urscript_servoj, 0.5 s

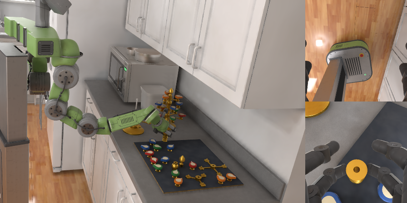R joints 25 -13 61 63 60 -85 71, 638 -300 94, 74 27 -62, 34 -94 0, 42, tips 18 -29 146, 18 29 146, -18 20 145, -18 -19 145. L joints 76 -39 90 60 124 142 -144, 163 532 35, 0 0 -100, 98 -21 0, 126, tips 18 74 147, 18 -74 147, -18 -74 147, -18 74 147. Torso joints 760. Base. Camera -496 -1610 893, 57 74 -35, 81 -57 13
servoj([0.4285, -0.2344, 1.0702, 1.0933, 1.0496, -1.4892, 1.2381]) # right
rq_move(170) # right
set_thumb([0.018, -0.029, 0.146]) # right
set_index([0.018, 0.029, 0.146]) # right
set_middle([-0.018, 0.020, 0.145]) # right
set_ring([-0.018, -0.019, 0.145]) # right
servoj([1.3304, -0.6886, 1.5660, 1.0433, 2.1724, 2.4817, -2.5085]) # left
rq_move(0) # left
set_thumb([0.018, 0.074, 0.147]) # left
set_index([0.018, -0.074, 0.147]) # left
set_middle([-0.018, -0.074, 0.147]) # left
set_ring([-0.018, 0.074, 0.147]) # left
set_torso([0.760])
set_base([0.000, 0.000, 0.0000])

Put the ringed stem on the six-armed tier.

servoj([0.3731, -0.2930, 1.1754, 1.1508, 1.0267, -1.5632, 1.3708]) # right
rq_move(169) # right
set_middle([-0.018, 0.003, 0.138]) # right
set_ring([-0.018, -0.003, 0.138]) # right
servoj([1.3319, -0.6873, 1.5653, 1.0422, 2.1733, 2.4812, -2.5094]) # left
